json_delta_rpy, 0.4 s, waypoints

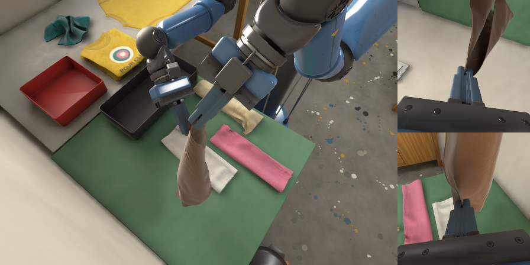R 556 -32 997, 38 76 -53, 92 -31 22, 2. L 603 43 1183, 62 -27 -74, 9 96 -27, 2. Base. Camera 763 158 1503, -38 -28 -88, -60 80 1

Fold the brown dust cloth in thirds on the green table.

{"right": {"position": {"x": 0.4, "y": -25.6, "z": 18.7}, "rotation": {"roll": -7.4, "pitch": -1.0, "yaw": -1.1}, "grip": 0.03}, "left": {"position": {"x": -3.6, "y": 7.6, "z": 3.9}, "rotation": {"roll": -9.8, "pitch": 5.3, "yaw": 10.0}, "grip": 0.03}, "base": {"forward": 0.1, "left": 0.0, "turn_left": 0.0}}
